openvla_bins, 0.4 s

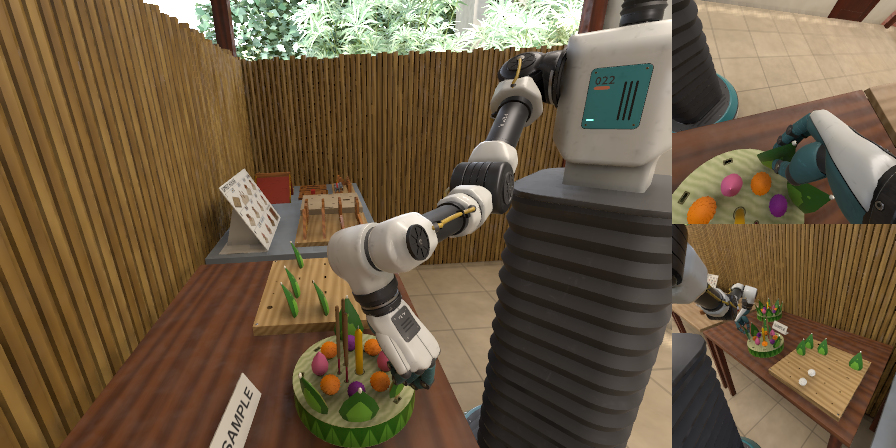R 111 234 528, -3 79 61, 72 44 -54, 9, tips 15 34 125, 24 56 126, 6 58 126, -10 43 56, -22 42 51. Base. Camera 493, -4 -94 -33

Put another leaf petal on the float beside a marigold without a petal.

128 130 128 127 138 133 0 128 128 128 128 128 128 128 128 128 128 128 128 128 128 128 128 128 128
